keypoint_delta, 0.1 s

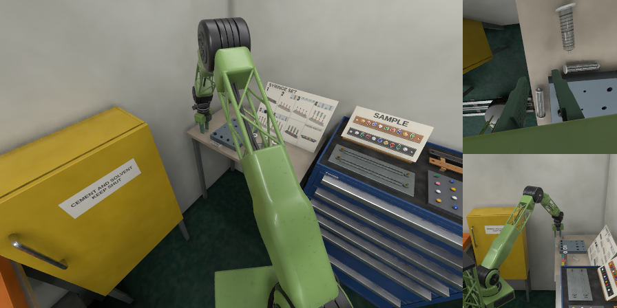R -162 682 908, -5 100 2, 48 0 88, 38. Base. Head -5 44. Camera 741, 0 69 72, 100 0 0

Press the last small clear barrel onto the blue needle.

R489505545500500502500500502 B500500500
